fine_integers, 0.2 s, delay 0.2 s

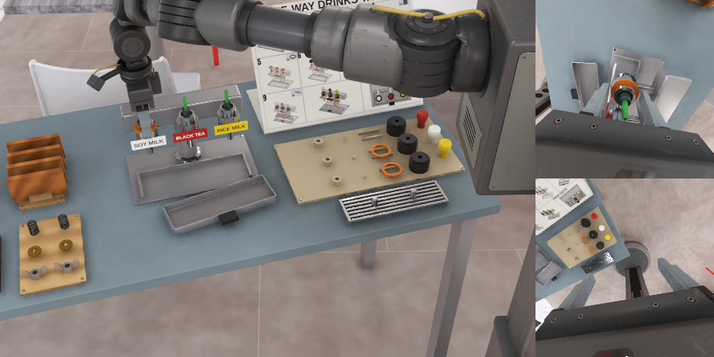R 457 -7 447, 0 0 -100, 0 -100 0, 110. L 397 756 177, 0 0 -100, 97 25 0, 54. Base. Camera -840 465 1131, 74 2 -67, 0 -100 -3
45676,-702,44746,31415,4,-4,11000,39687,75573,17744,19172,24880,0,5424,0,0,0

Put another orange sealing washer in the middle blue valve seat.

45674,-698,44747,31418,4,-2,11000,39705,75627,18914,19169,24879,13,6106,7,0,0
